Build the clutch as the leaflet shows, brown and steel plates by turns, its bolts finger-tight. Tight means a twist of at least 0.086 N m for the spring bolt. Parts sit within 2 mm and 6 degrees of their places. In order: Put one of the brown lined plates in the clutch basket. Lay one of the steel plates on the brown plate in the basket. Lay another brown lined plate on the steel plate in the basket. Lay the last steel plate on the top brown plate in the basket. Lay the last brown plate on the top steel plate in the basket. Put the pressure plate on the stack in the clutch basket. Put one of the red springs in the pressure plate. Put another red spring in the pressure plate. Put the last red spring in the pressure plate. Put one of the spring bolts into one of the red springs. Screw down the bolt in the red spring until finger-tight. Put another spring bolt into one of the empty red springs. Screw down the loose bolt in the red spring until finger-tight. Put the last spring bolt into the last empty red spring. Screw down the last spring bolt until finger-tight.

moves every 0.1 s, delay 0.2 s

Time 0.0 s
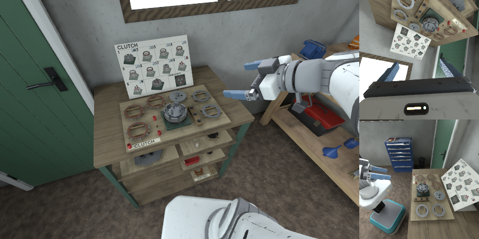C549 R543570350443551564440528425110e527519237

hold
R500503500
R500509500e500509500
R500518500e500518500
R500526500e500524500
R500527500e501523501
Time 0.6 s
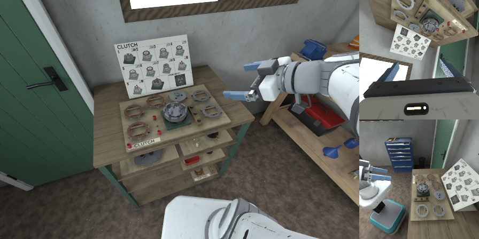C549 R543571350443551564440528425110e527518237

R500526500e501522501
R500522500e500522500
R500519500e500522499
R500513500e499522498
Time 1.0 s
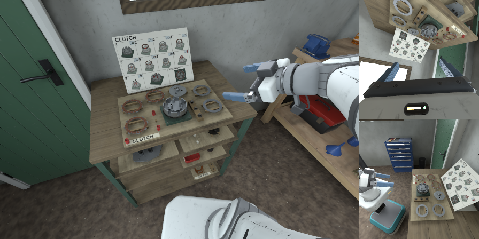C549 R543572350443551564440528425110e527518237

hold
hold
hold
hold
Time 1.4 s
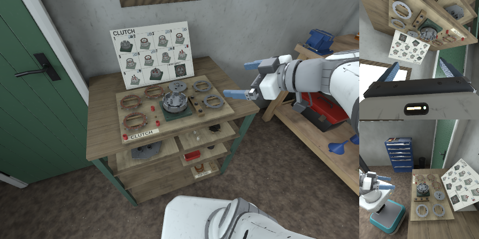C549 R543569350443551565440528425110e527519237

hold
R495504503499495497460
R490507506499491494460
R491507507499491494460
R496503503500496497460
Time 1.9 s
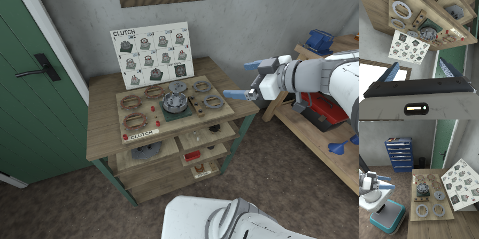C549 R543570350443552563442528424109e528519238

R499500500500499499460
R500500499500500500466
R500500500
hold
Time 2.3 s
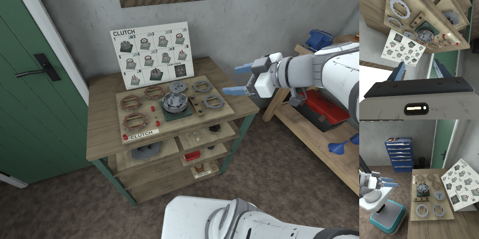C549 R540572352441556558449531419073e531518239

hold
hold
hold
R491503497500495497500
R480506493501489493500
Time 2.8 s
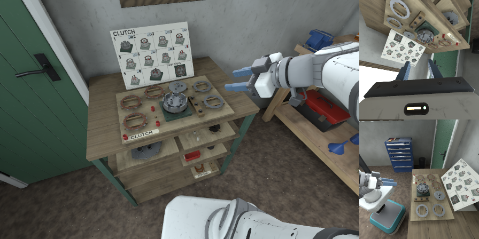C549 R540572352441556558449530419048e531518239

R467511487501482488500
R459515483501476485500
R457518483501471483500
R459520485502469483500
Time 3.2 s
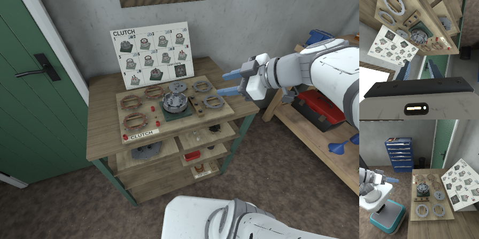C549 R531575348438562548468536413048e532518237

R462521492502469483500
R464520498502468484500
R466519505502468484500
R467518510503468485500
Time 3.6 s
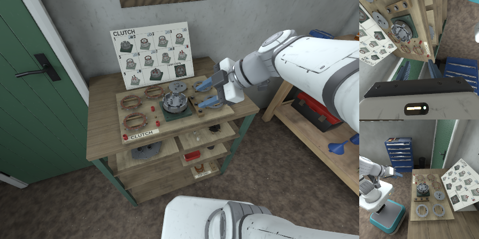C549 R515583343440576524515541410048e540517238

R465518513505469485500
R463519515505468486500
R460520516506468486500
R459521518506468486500
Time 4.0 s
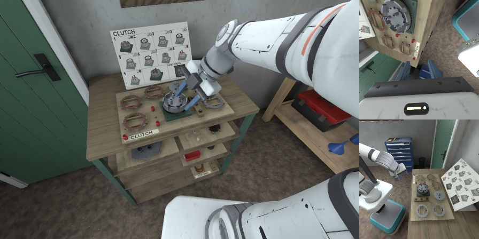C549 R501590347451587504560537429048e544515254

R457523518506469487500
R455524519506470488500
R454526518506471489500
R454526517507472489500
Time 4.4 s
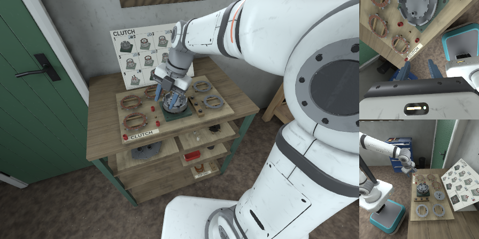C549 R487598353468594495588528461048e539515274

R454528516506474490500
R454529516506475490500
R457530516506477491500
R462531516506479492500
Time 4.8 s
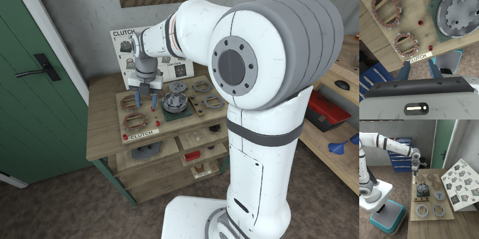C549 R466610361487599494599513504048e525520290

R472533513505484494500
R482536509503490496500
R492533504502495498500
R498527501
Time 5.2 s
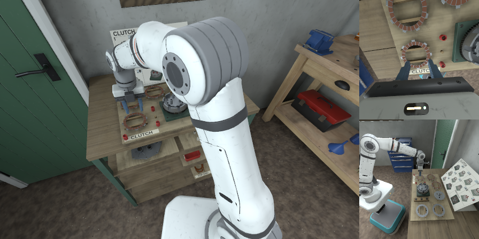C549 R452623366499600499595501531048e511529301

R500517500
hold
R500501500
hold
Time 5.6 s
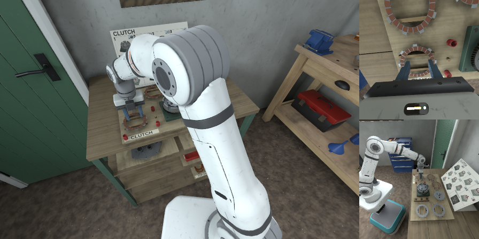C549 R451632367500600500594500533048e506532305

hold
R500500500
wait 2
R499502497
R498505495499499500500
R498508494
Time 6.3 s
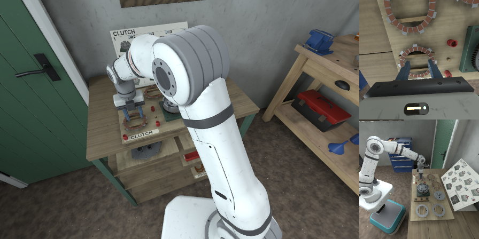C549 R451632367500600500594500533048e506532305

R499509496
R499506498
R499503499500500500512
hold
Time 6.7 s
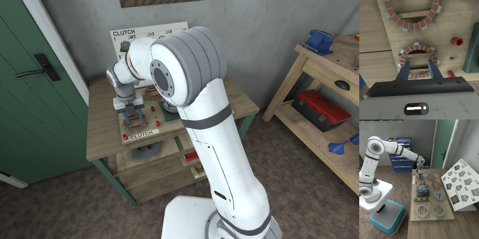C549 R450635365500600500594500534048e505533305

hold
hold
hold
hold
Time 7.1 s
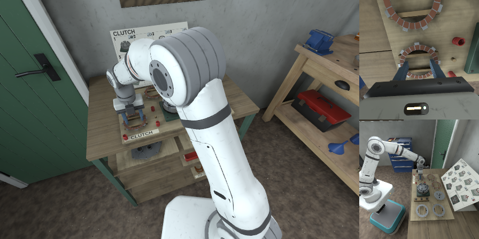C549 R450636365500600500594500534057e505533305

R501491501
R503483502
R510477505
R519477508
R529475513
R536473516
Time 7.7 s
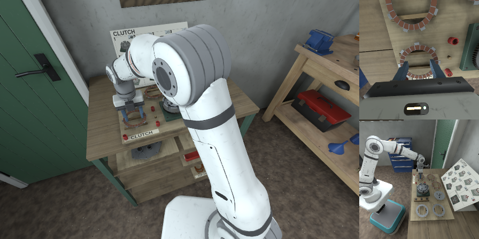C549 R452631366500600500594500534057e507532304

R540472518
R542472519
R543473520
R544475521
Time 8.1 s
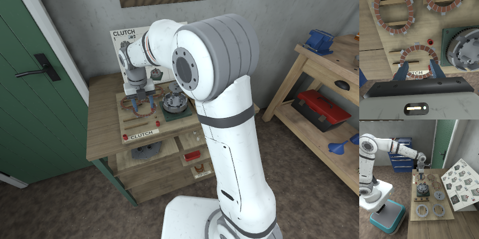C549 R465620372500600500594500534057e515528302

R545482521
R545490520500501500500
R539497518
R531502514
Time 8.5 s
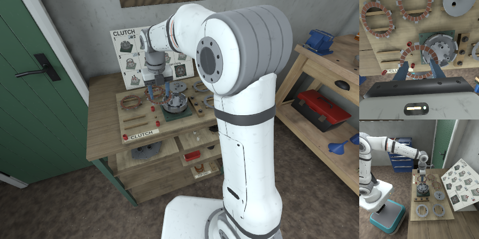C549 R482611380500600499594500534057e523525302

R519509509
R510515504
R504513502
hold
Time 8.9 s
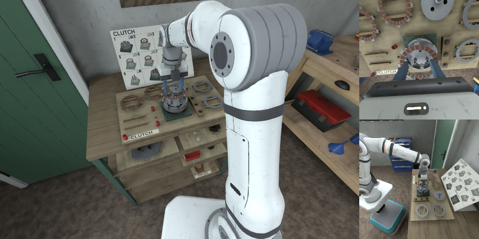C549 R495611386500600499594501533057e527525304

R500501500
hold
hold
hold
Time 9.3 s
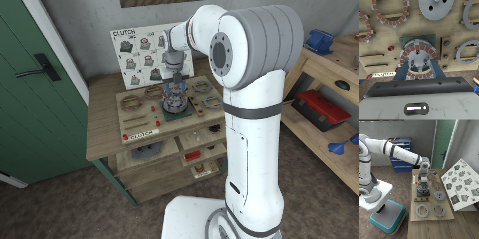C549 R496615387500600500594500533057e527526305

hold
R499505500
R499511500
R499516500500499500500
R499517500
R499516500
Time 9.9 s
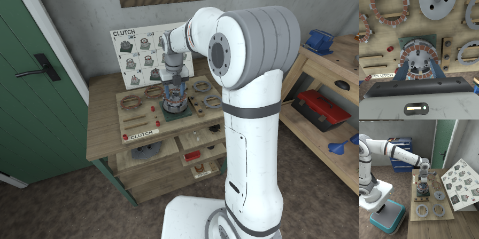C549 R495618387500600500594500533057e527526306

R500514500
R500509500
hold
R500501500
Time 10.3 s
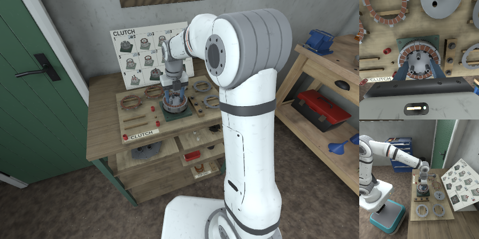C549 R495623387500600500594500534057e526528308

hold
hold
R500500500500500500497
hold
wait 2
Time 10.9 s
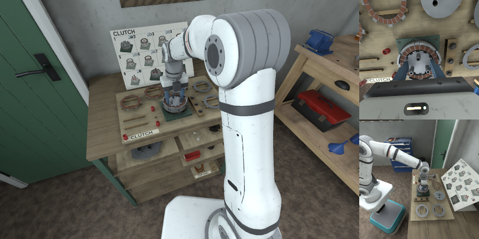C549 R495624387500600500594500534057e526528308

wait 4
R500490500
R501480500
R504472500
R508474502
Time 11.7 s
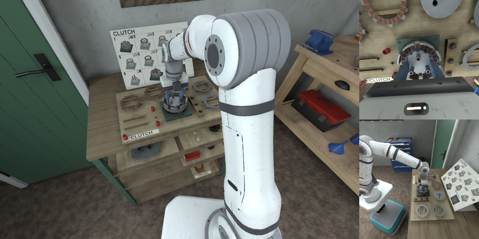C549 R495624387500600500594500534054e526528308

R518482505
R529492507500499500484
R542501510
R551505512500499500500
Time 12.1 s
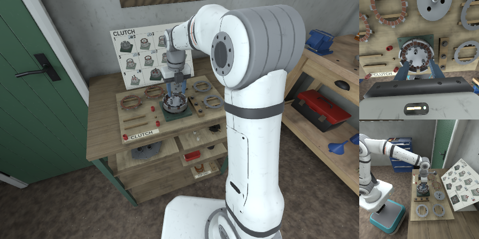C549 R498614388500600500594500534054e528526305

R555511514
R555515514500499500500
R554518513
R553518513500499499500
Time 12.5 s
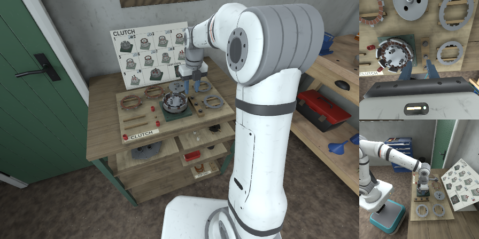C549 R517615392500600500594501535038e535526307

R547517511
R537517509
R523519506501499500500
R512520503
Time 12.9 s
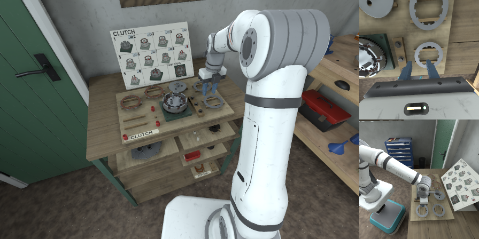C549 R536622397500600499593500536038e542529313

R504515501
R501507500
hold
hold
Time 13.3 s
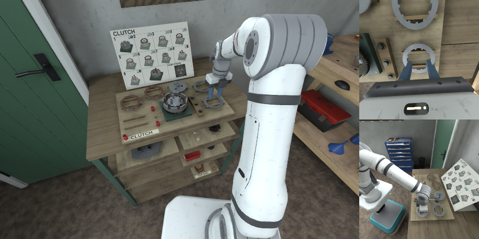C549 R544630400500600500593500537038e544531316

hold
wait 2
R499501500500497500500
R499503500500494500500
R499506500500491500500
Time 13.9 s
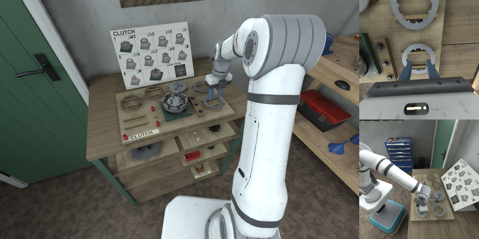C549 R544630400500600500593500537038e544531317

R499507501500490500500
R498510501500491500500
R499512501500494500500
R500510500
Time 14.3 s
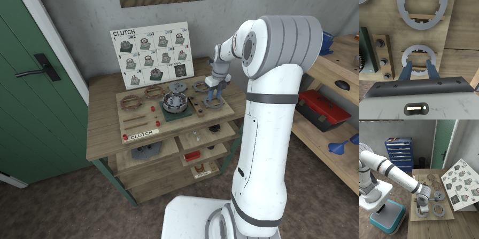C549 R544633400500600500587500548038e544532317

R500505500500500500513
hold
hold
hold
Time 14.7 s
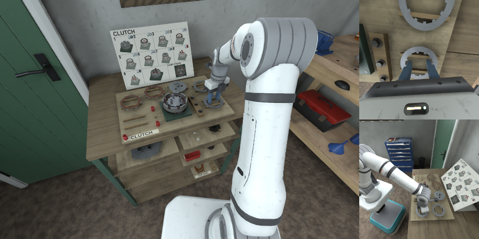C549 R543636400500600500586500551039e544533319

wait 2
R499491499
R497483499
R490477498500501500500
R481478496500502500500
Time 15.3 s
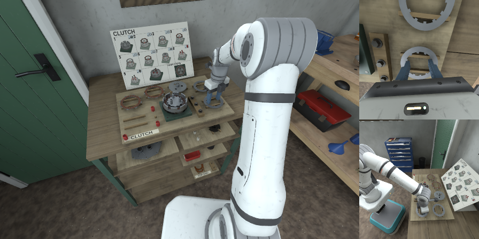C549 R543635400500600500586500551048e544533319

R470476493500503500500
R462475490500504500500
R457473489500505500500
R455473489500505500500
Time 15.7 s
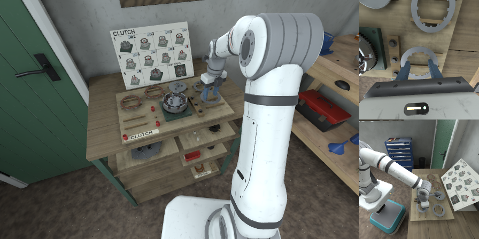C549 R537626398500600500587500549048e541530314

R454473489500505500500
R453476489500505500500
R452483488499505500500
R452491488499505500500
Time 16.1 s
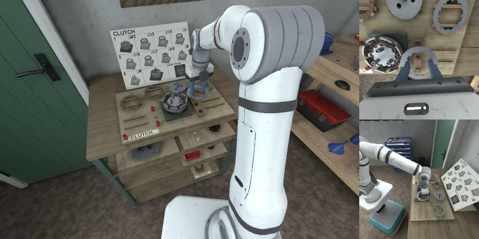C549 R519616394500600500590499543048e535526308

R458498490500505501500
R467502492500504501500
R480509495
R489515498500501500500
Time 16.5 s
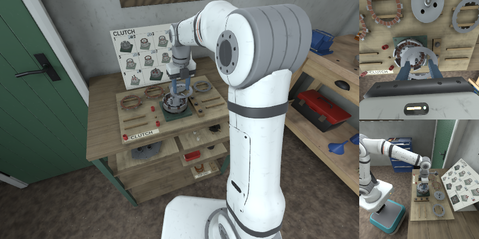C549 R501611389501600500593499536048e529526305

R496513499
R499506499
hold
R501500500
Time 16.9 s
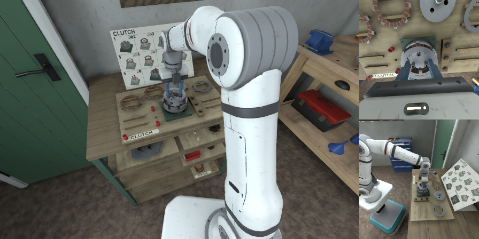C549 R495616387500600500594500534048e527527306

hold
hold
hold
R500507500
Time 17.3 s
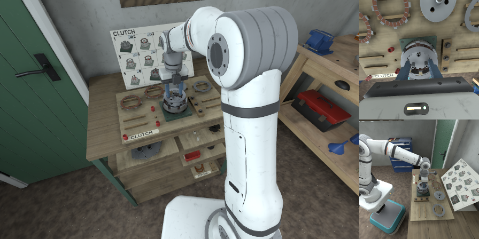C549 R495616388500600500594500534048e527527306

R500514500
R500520500
R500518500
R500513499
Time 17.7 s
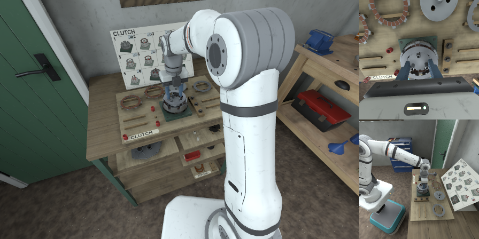C549 R495620388500600500594500534048e526527307

R500506500
hold
hold
hold
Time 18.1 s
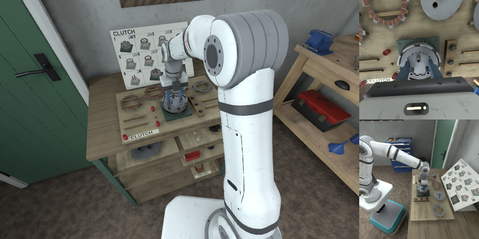C549 R495624388500600500594500534048e526528309

hold
R500499499500500500497
hold
hold
R500500500
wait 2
